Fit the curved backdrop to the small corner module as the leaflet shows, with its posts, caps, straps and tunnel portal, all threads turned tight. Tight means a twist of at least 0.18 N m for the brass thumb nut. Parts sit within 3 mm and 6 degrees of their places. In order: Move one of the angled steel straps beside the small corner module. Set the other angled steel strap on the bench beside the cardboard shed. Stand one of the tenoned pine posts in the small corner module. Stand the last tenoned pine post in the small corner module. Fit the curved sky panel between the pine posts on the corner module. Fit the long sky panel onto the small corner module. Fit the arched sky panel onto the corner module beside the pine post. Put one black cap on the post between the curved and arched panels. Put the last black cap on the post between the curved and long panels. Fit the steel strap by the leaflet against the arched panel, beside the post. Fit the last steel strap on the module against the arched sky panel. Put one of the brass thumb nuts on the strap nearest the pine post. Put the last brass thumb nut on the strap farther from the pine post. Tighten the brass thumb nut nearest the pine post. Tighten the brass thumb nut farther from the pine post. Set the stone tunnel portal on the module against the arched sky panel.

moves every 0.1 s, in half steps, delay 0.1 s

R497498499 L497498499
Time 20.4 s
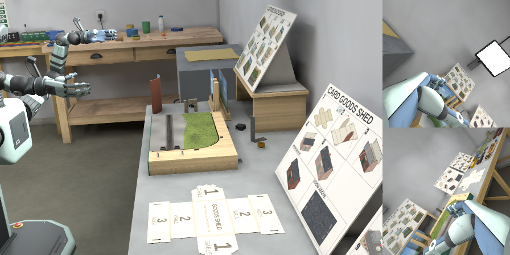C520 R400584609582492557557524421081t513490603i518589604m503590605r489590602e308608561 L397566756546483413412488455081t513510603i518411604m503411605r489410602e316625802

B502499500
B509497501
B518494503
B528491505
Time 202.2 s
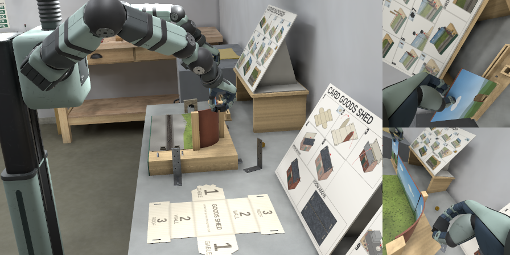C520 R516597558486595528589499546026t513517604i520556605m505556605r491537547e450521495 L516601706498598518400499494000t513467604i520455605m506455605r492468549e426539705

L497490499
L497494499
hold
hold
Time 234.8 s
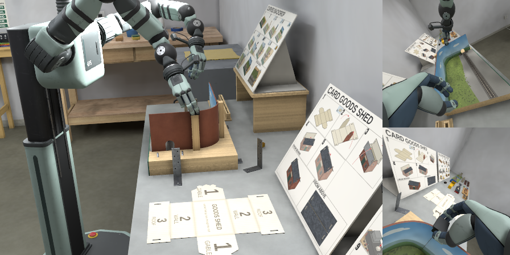C520 R496599561535593493506491401026t513517604i520556605m505556605r491537547e436509580 L495598659472595488461500592016t513475605i520446605m505446606r492467555e459539741

R497506499506498498500
R496508500506498498500
R496506500
R497504499502500499500
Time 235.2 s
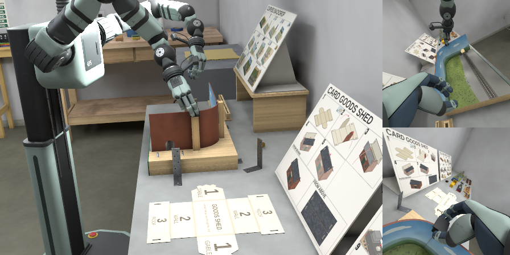C520 R496600561537593497506494400026t513517604i520556605m505556605r491537547e436509578 L495598659472595488461500592016t513475605i520446605m505446606r492467555e459539741

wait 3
R497500499t500505500i500498500m500498500
Rt499500500i500499500m500499500
Rt500499500i500501500m500501500
hold
Rt500499500i500502500m500502500
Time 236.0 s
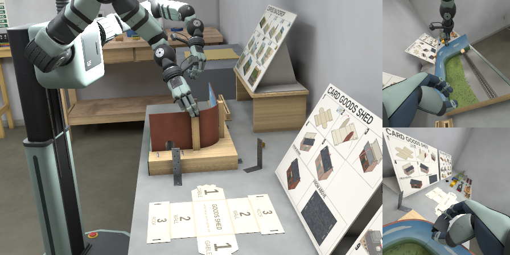C520 R496601561537593497506494400029t513515605i520557606m505557605r491537547e436509578 L495598659471595488461500592016t513475605i520446605m505446606r492467555e459539741

Rm500502500
Rt500495500i500505500m500505500
Rt500493500i500510500m500509500r500499504
Rt500495500i500509500
Rt500499500m500506500r500499504
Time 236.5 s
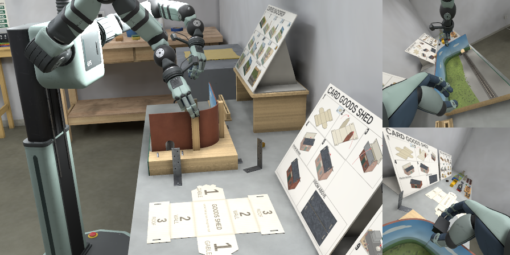C520 R496601561537593497506494400042t513510605i520565606m505565605r491536550e436509578 L495598659472595488461500592016t513475605i520446605m505446606r492467555e459539741

Rr500499504
Rr500499504
R497498499
Rr500499502
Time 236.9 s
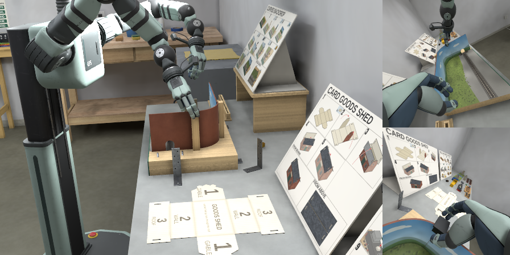C520 R496601561537593497506494400044t513511605i520567606m505567605r492535554e436509578 L495598659472595488461500592016t513475605i520446605m505446606r492467555e459539741

R497494499
R497488499r500499501
R497484499
R496482500
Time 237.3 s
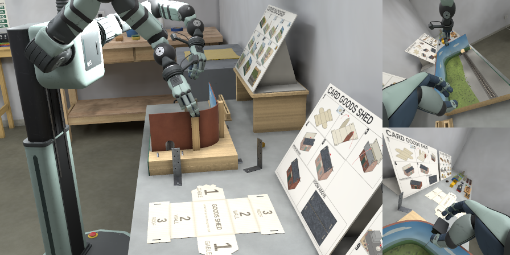C520 R496598561537593497506494400044t513511605i520567606m505567605r492534555e435508578 L495598659472595488461500592016t513475605i520446605m505446606r492467555e459539741

R496484500
hold
hold
hold
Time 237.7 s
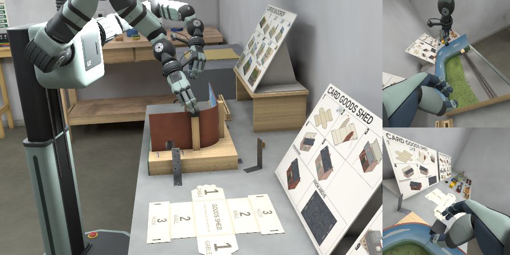C520 R496597561537593497506494400044t513511605i520567606m505567605r492533555e434507578 L495598659472595488461500592016t513475605i520446605m505446606r492467555e459539741

hold
R497472497
R497446497
R496440500
R497446499
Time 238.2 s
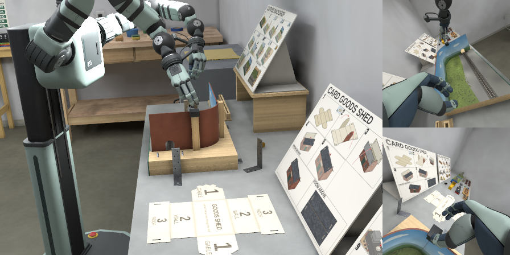C520 R495588561537593497506494400044t513511605i520567606m505567605r492533555e429502578 L495598659471595488461500592016t513475605i520446605m505446606r492467555e459539741

R497468499
R497490499
R499500498
hold
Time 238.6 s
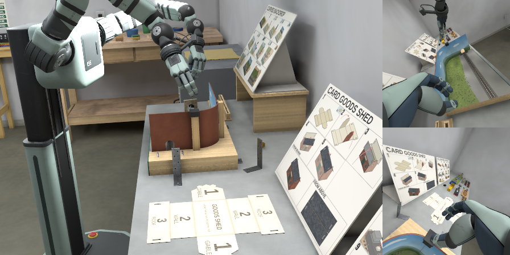C520 R496584561537593497506495400044t513511605i520567606m505567605r492533555e427500578 L495598659471595488461500592016t513475605i520446605m505446606r492467555e459539741

hold
hold
B500498501
B499490505
B498479509
